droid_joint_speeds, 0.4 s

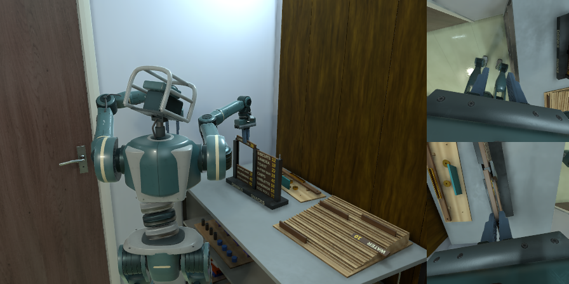R joints 99 -12 85 56 80 102 103, 559 -386 275, -9 -6 -99, -53 85 0, 7. L joints 122 11 -94 83 -59 96 -107, 416 -11 368, 0 0 -100, 0 -100 0, 36. Torso joints 400. Base. Camera -1359 -180 918, 95 -2 -32, -2 -100 -1

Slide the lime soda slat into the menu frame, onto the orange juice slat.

[-0.16, 0.01, 0.00, -0.11, -0.04, -0.05, 0.09, 1.00, 0.00, 0.00, 0.00, 0.00, 0.00, 0.00, 0.00, 0.67, 0.000, 0.000, 0.000, 0.000]
